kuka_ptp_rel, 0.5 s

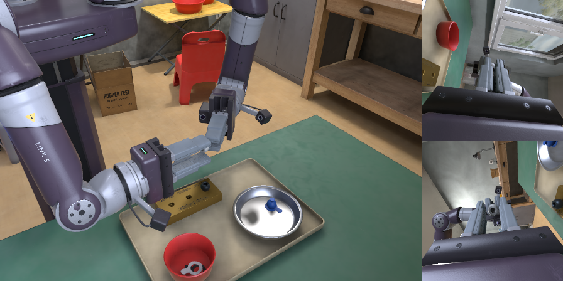R joints -14 71 39 49 -75 -84 -70, 471 138 162, 3 100 0, -1 0 -100, 27. L joints 31 73 23 94 -80 -92 -100, 461 172 163, 65 -76 0, 0 0 100, 8. Torso joints 819. Camera 860 -134 531, -64 49 -59, 61 80 0

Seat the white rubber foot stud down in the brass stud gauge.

R: PTP_REL {A1 0.00, A2 0.04, A3 -0.08, A4 -0.05, A5 0.00, A6 0.06, A7 0.08}
R: GRIP(0.5)
L: PTP_REL {A1 -0.04, A2 0.00, A3 -0.05, A4 -0.03, A5 0.11, A6 0.07, A7 0.18}
L: GRIP(25.9)
